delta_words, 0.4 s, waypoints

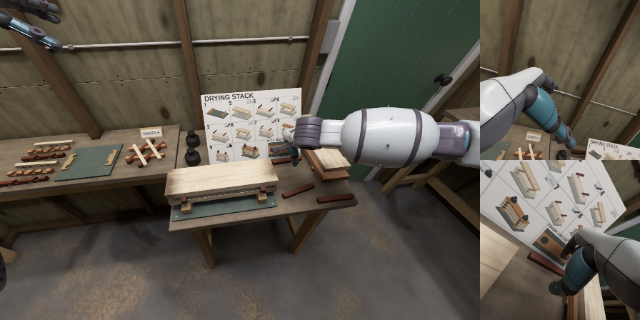R 218 533 539, 24 97 8, -9 -6 99, 45, tips 22 13 154, 22 102 155, 8 54 93. L -420 84 489, 68 52 52, 45 26 -85, 119, tips 21 14 152, 30 -130 154, 6 -130 154. Base. Camera 1466, 0 73 69, 100 0 0

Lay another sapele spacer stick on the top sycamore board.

R down 13 near 1 ccw 5 tipright 1 close 3t500502499i500500500m501500500 L right 0i500500500m500500500 B500500500
